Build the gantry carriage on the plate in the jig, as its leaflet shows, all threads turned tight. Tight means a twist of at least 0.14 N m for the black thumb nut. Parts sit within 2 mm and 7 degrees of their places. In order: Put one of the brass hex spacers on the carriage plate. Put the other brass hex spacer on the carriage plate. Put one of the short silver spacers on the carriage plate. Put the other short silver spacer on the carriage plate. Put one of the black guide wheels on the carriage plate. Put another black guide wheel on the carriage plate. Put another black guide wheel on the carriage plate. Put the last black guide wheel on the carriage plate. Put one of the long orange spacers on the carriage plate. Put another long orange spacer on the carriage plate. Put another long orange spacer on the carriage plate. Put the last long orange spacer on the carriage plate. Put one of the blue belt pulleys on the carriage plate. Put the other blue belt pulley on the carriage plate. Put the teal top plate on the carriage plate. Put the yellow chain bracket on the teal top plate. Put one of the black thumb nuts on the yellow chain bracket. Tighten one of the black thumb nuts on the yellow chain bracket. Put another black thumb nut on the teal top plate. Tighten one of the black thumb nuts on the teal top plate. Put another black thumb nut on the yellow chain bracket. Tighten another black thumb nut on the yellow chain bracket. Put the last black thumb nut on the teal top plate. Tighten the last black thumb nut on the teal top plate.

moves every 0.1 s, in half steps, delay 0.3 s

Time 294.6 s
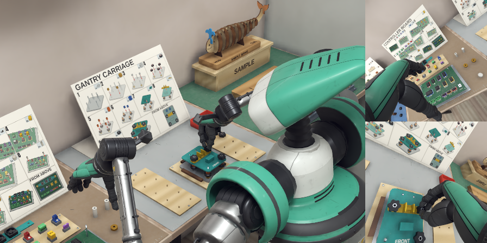C533 R517782663499600499464500593004t515537624i524555625m506556625r490540566l479539560e606715668 L447735538500600500573500432096t515512623i521394624m504394625r487393622l472396602e484741460

R502508501499596497500i501506502e434512481
R503500499498550499500
R503496499498492499500
R504496501500434500500m500502501
R504498501500398500500i500499500e572478518
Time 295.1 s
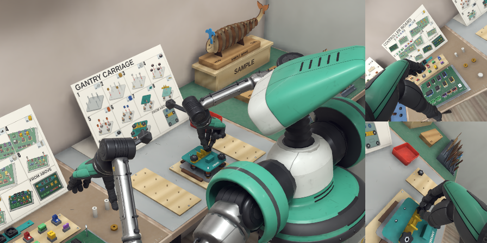C533 R517782663499600500562500578004t515537624i523555625m507557625r490540566l479539560e581716664 L447735538500600500573500432096t515512623i521394624m504394625r487393622l472396602e484741460

R503498499500386500500i500496499m499499499
R503498499500384500500m499498499
R503500499500384500500e613498509
R503500499499386502500
R502498501499388502500m500499500
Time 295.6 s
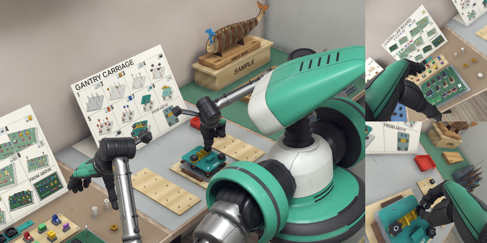C533 R517781663500600500507500600007t515537624i524559626m507559626r490540566l479539560e593714667 L447735538500600500573500432096t515512623i521394624m504394625r487393622l472396602e484741460

R503498502499394502500
R501498503499406502500e561508490
R499500504499416502500
R499498504499420502500
R499500504497422501500
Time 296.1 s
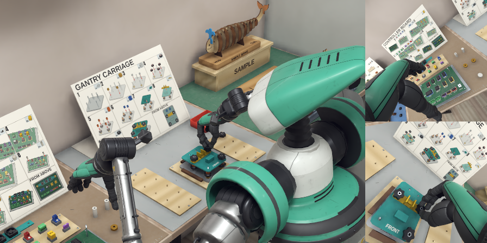C533 R518781663501600500417500556005t515537624i524557626m506557626r490540566l479539560e620717667 L447735539500600500573500432096t515512623i521394624m504394625r487393622l472396602e484741460

R498500503497422501500
R498500503499420502500e474502507
R499498502500414500500
R499498502500408500500
R497500501500398500500
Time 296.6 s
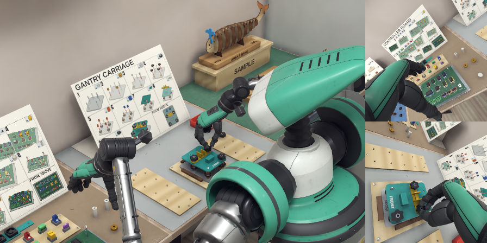C533 R518781663500600500401500483005t515537624i524557626m506557626r490540566l479539560e624718666 L447735539500600500573500432096t515512623i521394624m504394625r487393622l472396602e484741460

R497500501500388500500e403510506
R497500501500384500500
R497500501500382500500e388504489
R498500499500382500500
R498500499501388498500e399496475
